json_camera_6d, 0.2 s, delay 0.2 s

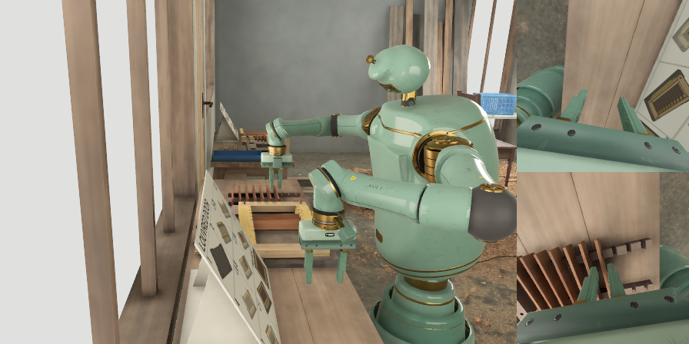R 65 49 1699, -2 96 27, 100 0 7, 18. L 140 222 962, -2 96 27, -100 0 -7, 56. Base. Camera 553, 2 -96 -27
{"right": {"position": [0.065, 0.049, 1.699], "rotation": [-0.070, -0.274, 0.959, 0.997, 0.004, 0.074], "gripper": 0.018}, "left": {"position": [0.140, 0.222, 0.962], "rotation": [0.066, 0.269, -0.961, -0.998, -0.001, -0.069], "gripper": 0.056}, "base": [0.000, 0.000, 0.000]}

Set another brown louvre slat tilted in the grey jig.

{"right": {"position": [0.064, 0.061, 1.702], "rotation": [-0.069, -0.274, 0.959, 0.997, 0.004, 0.073], "gripper": 0.018}, "left": {"position": [0.140, 0.222, 0.962], "rotation": [0.066, 0.269, -0.961, -0.998, -0.002, -0.069], "gripper": 0.056}, "base": [0.000, 0.000, 0.000]}
